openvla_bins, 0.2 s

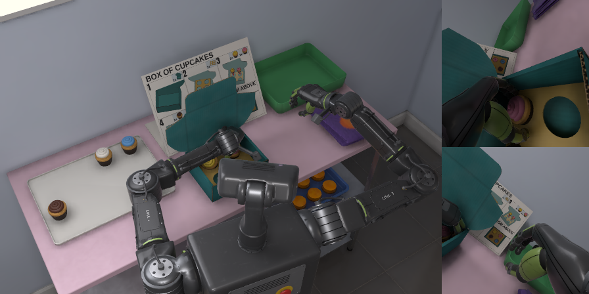R 253 -127 1760, -26 37 89, -57 -80 17, 22, tips 15 28 125, 24 65 125, 6 65 126, -10 40 66, -21 39 59. L 36 10 1858, -18 49 85, -39 76 -52, 65, tips 14 -5 124, 24 -86 126, 7 -85 125, -10 -41 65, -22 -39 59. Base. Camera 1422, -1 -68 -74

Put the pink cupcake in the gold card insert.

128 128 128 128 128 128 59 128 128 128 128 128 128 128 128 128 128 128 128 128 128 128 128 127 127 128 128 128 189 128 128 128 128 128 128 128 128 128 128 128 128 128 128 128 128 128 128
